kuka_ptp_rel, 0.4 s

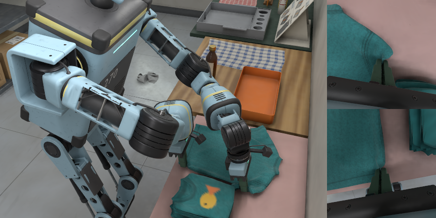R joints 105 17 -121 115 -119 65 -72, 364 -58 816, 17 1 -99, 1 -100 -1, 3. L joints 81 -14 -74 41 45 -72 55, 582 -94 817, 26 -5 -96, -1 -100 5, 4. Torso joints 468. Base. Camera 599 -904 1703, -28 75 -60, 94 35 0

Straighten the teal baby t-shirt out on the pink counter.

R: PTP_REL {A1 -8.19, A2 3.01, A3 9.14, A4 -0.26, A5 -2.89, A6 9.21, A7 -4.99}
R: GRIP(1.2)
L: PTP_REL {A1 -0.04, A2 0.89, A3 0.30, A4 1.60, A5 0.22, A6 -0.37, A7 0.30}
L: GRIP(0.0)
